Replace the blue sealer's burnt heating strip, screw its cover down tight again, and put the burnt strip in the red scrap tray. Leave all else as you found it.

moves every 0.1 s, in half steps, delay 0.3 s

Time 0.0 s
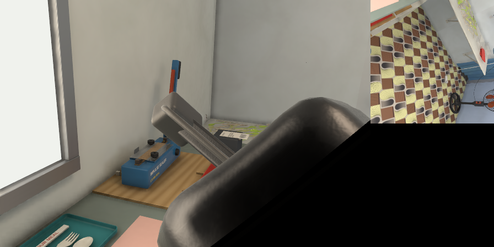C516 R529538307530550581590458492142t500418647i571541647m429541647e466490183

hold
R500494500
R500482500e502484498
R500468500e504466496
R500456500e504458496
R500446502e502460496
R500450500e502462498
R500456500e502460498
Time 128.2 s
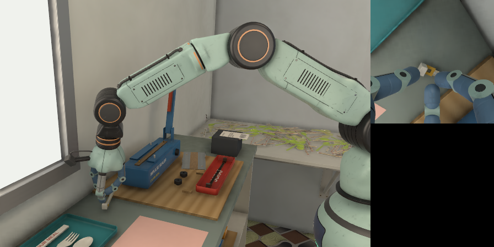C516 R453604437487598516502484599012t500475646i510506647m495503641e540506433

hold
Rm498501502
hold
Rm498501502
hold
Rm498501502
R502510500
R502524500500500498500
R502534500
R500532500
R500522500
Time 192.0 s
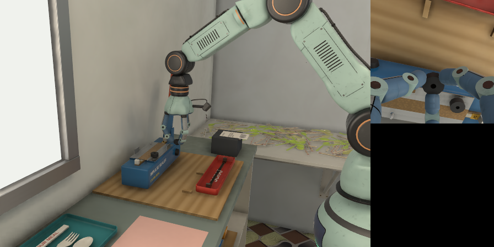C516 R498582494500600500450500413020t500484646i516508646m483510646e567480459

R437504555502444500500
R452506541502464502500
R466506528500480502500
R481504515
hold
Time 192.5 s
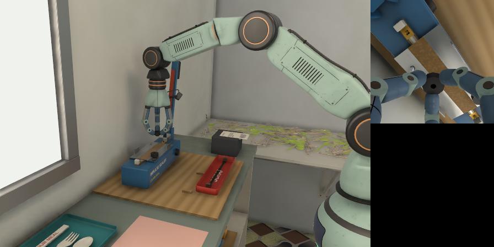C516 R479581510501600500516500401020t500484646i516509646m483510646e553498470

Rm516492492
hold
R500502500
R500512502
R500524502502500500500
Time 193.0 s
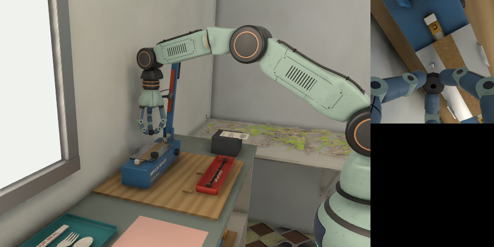C516 R475582513500600500524500403020t500484646i516509646m483510646e550505473

R500530502
R500528502
R500518502
R500512500
R500510500
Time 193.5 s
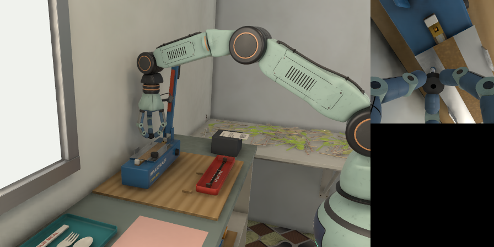C516 R475586514500600501524501403020t500484646i516509646m483510646e549506473

R500508500
R500506500
R500504500
hold
R500500498i484494492m517493492
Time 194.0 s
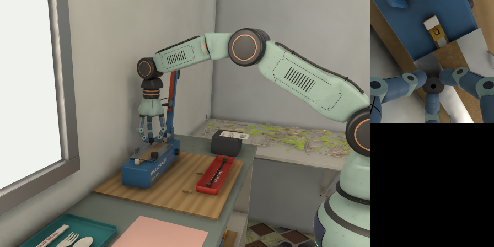C516 R475590514500600501524501403020t500484646i516509646m483510646e549507473

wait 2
R500502500500514500500i483494492m518492491
R500502500500536500500
R502502498500568502500
R502502498500596502500
R502502498500608502500
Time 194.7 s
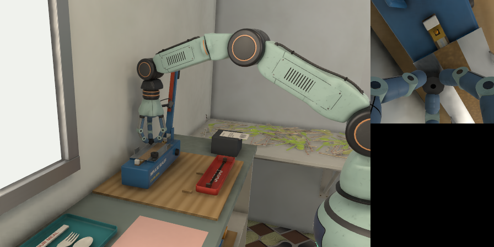C516 R474591514500600501521501402020t500484646i516509646m483510646e549507473

R502502496498612502500
R502502496498612502500
R500502496500610502500
R500502496500610500500
R500502496498612502500
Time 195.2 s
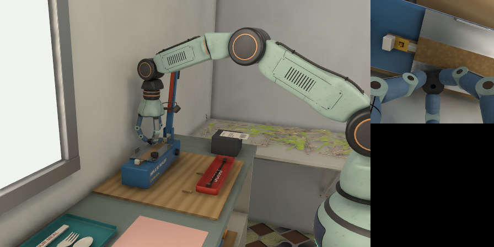C516 R475591514499600501440500420020t500484646i516508646m483510646e549506473

R498502496498612502500
R498500496500614502500i482495491
R498502498500612502500
R498502498500612502500
R498500498498612502500
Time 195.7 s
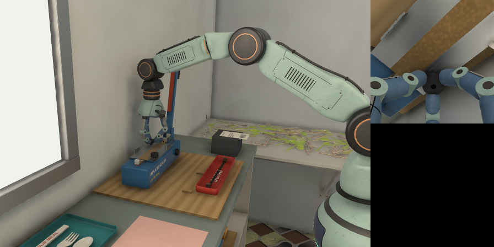C516 R475591513500600501401500511020t500484645i516509646m483510646e549506473

R498500498500604502500
R498500500500568502500
hold
hold
R500500500500500500500
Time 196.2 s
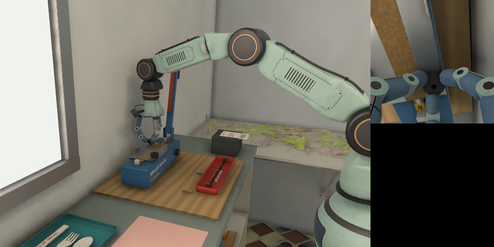C516 R474591513500600501457499590020t500485645i516510646m483511646e549506472

hold
Rt500507496i486495493m514492493
R500498502500496500500t500502499i495498498m505497498
R500496504500484500500t500499500i501500500m499501500
R500496504500446500500t500497500i502502500m497502500
R500498502500408498500m498502500
R500500502500388498500
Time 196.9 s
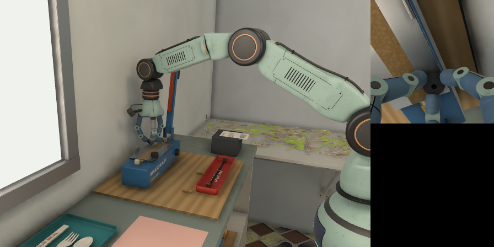C516 R474591513500600501466499594020t500484645i516510646m483511646e549507473

R500500500500386498500m501500500
R500500500500386498500t500501500
R500500500500384498500
R500500500502384498500
R500500500502386498500
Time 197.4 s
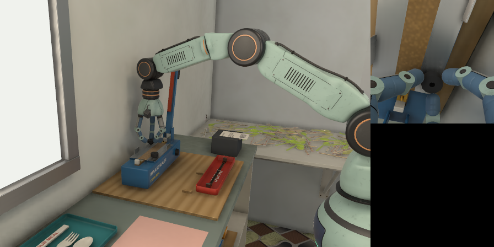C516 R474590513500600500409500541026t500480646i518511646m480512646e549507473

R498500500500382498500t500501499
R498500500500382498500t500502499
R500500500500384498500
R500500500500386498500
R500502500502386498500
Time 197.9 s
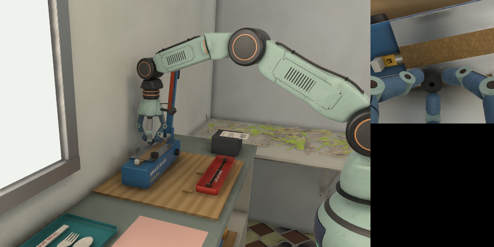C516 R474590513500600501420500439026t500480646i518511646m481512646e549507473

R500502498502392498500t500502499
R498500498500430498500
R498500498500474500500
hold
hold
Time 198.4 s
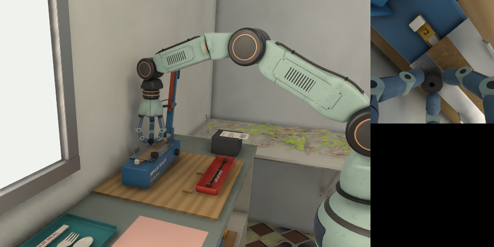C516 R475590514500600501514501401026t500481646i518511646m481512646e549506473

R500500500500504500500t500498501i497497501m503497501
R500500500500516500500
R498500500500554500500t500498501i497497500m503497500
R500500500498594502500m505496500
R500500500498612502500t500503499i494497497m505496497
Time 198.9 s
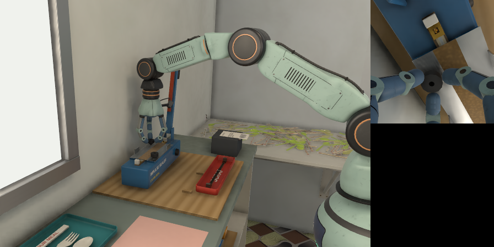C516 R474590514500600501524501403025t500480646i518511646m482512646e549506473

R500500500500616502500t500509497i487494494m511493494
R500502500500616502500t500514494i481491490m517489489
R500500500500616502500i481491490m517489489
R500500502500614502500i482492490
R500500502500616502500m517488489
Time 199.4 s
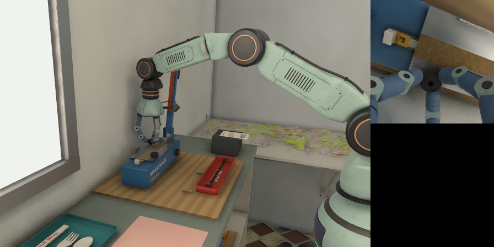C516 R474590513500600501447500415021t500480646i516508647m485510647e548507473

R502500500500616502500
R502500500498618502500
R502498500498618502500m516487490
R502498500500618502500
R502500500500614502500
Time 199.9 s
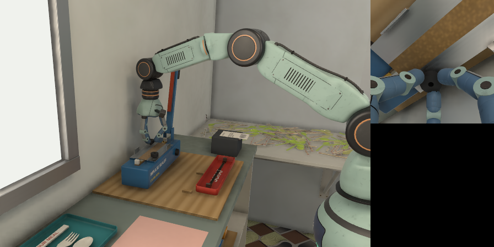C516 R474590513500600501400500506020t500481646i515507646m486511646e548507473

R502500498500608502500
R502500498500566502500
R502500498500524500500
R502498498500504500500
hold
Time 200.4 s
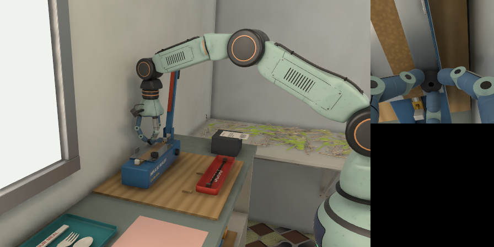C516 R474590514500600501457499590020t500481646i515507646m485511647e548507473

Ri481493490m516486490
Rt500509496i486495493m512489493
R502500498500494500500t500503499i495498498m504496498
R500500498500484500500t500499500i501500500m500501500
R500500498500446498500t500497500i503501500m498502500
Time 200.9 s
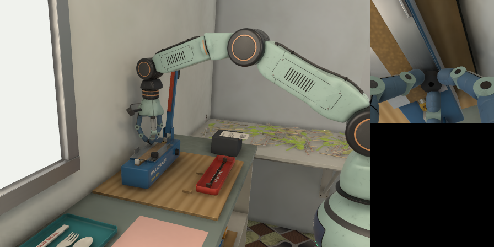C516 R474590514500600501468499595019t500481646i515507646m485510647e549507473

R500500498500406498500
R500500500500388498500
R500500500500384498500t500501500
R500500500500384498500t500501500i502501500m499501499
R500500500500384498500t500500501m498500500
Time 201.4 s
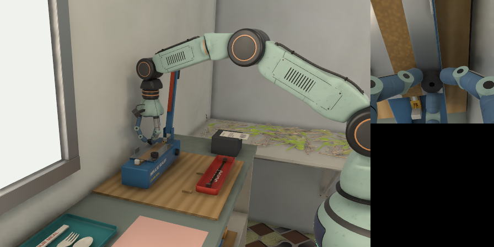C516 R474590513500600501434499575025t500479646i518509647m482512647e548507473

R500500500500384498500i501501500m498500500
R500500500502382498500i501501500
R500500500502382498500
R500500500500386498500t500499500i500501500
R500500500500384498500m500499500
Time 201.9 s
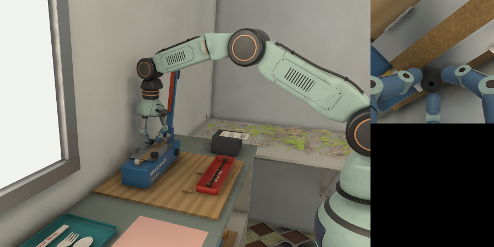C516 R474590513500600500402500479028t500478647i520510647m481512647e549507473

R500500500502384498500
R500500500502386498500
R500500500500392498500
R500500500500432498500
R500500500500474498500
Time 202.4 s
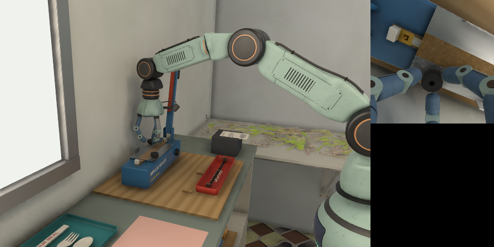C516 R474590514500600501473500404029t500477647i520511647m481512647e549507473

hold
hold
R500500500500504500500t500505500i496498500m505497500
R500500500500516502500
R500500500500554502500t500505500i496498500m505497500
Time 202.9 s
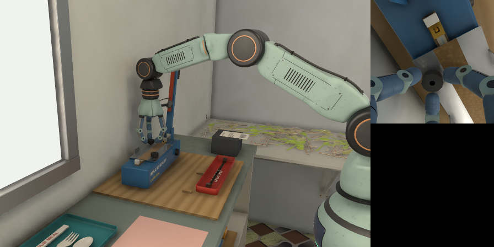C516 R474590513500600500525500403029t500477647i520511647m481511647e548507473

R500500500500592502500t500500499i499500500
R500502500500612502500t500506497i493497496m507495496
R500500500500618502500t500512495i486493493m513491492
R500500500500614502500t500516493i482490490m517488489
R500500498498616502500
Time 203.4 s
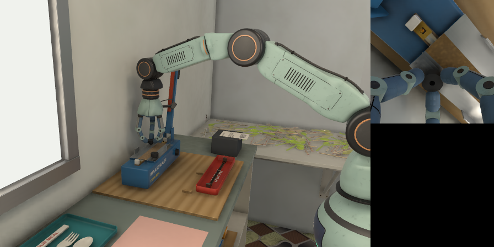C516 R474590514500600501488501401022t500480647i518509647m484510647e548507473

R500498498498618502500i483491491
R500498500500616502500t500514493
R500498498500616502500
R500498498500614502500
R500500498498618502500
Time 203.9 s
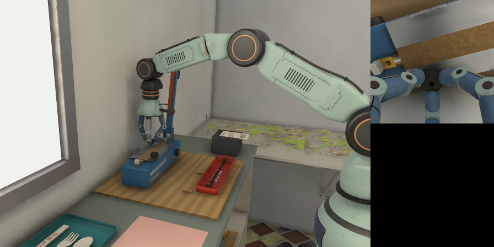C516 R474590514500600500406500465019t500482646i516508646m485509646e548507473

R500500498500616502500
R500498498500616502500
R498498498500606502500
R498498498500568502500
hold
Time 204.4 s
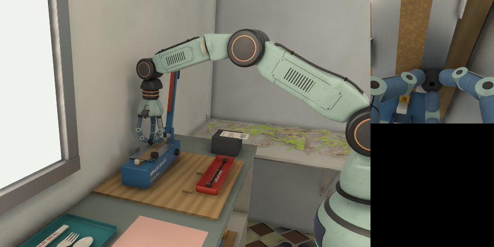C516 R474590514500600501425500566019t500482646i515509646m485509646e548507473

hold
hold
R500500498500496502500t500507497i492495496m509494495
R500500500500484500500t500501500i499500500m501500500
R500500500500446500500t500498500i502501500m498501500
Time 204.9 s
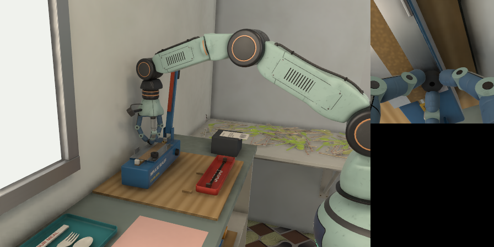C516 R474590514500600501467499594019t500482646i515509646m485509647e548507473

R498500500500406498500t500496500i503501500m497501500
R500500500500388498500
R500500500500384498500
R500500500500386498500m499501500
R500500500500386498500i501500500
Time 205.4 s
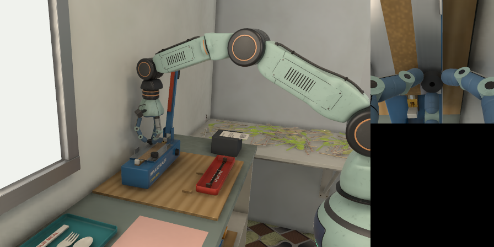C516 R474590514500600501426499568025t500479646i517511646m482510647e548507473

R500500500500384498500
R500500500502382498500
R500500500502386498500
R500500500500386498500
R500500500500384498500
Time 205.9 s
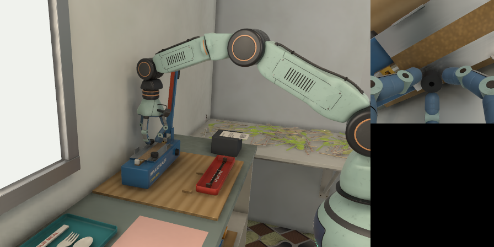C516 R474590514500600500406500467028t500478646i519511646m481511647e548507473

R500500500500384498500
R500500500502386498500
R500500500502392498500
R500500500500430498500
hold
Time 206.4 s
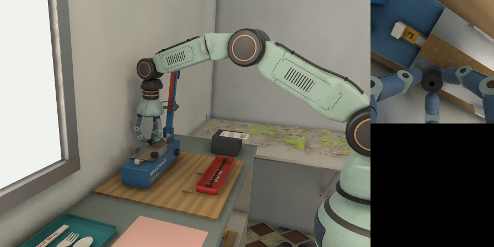C516 R474590514500600500483500401028t500478646i519511646m481511647e549507473

R500500500500496500500
hold
Rt500504500i496498500m505497499
R500500500500504500500
R500500500500516500500t500504500i496498500m505497500
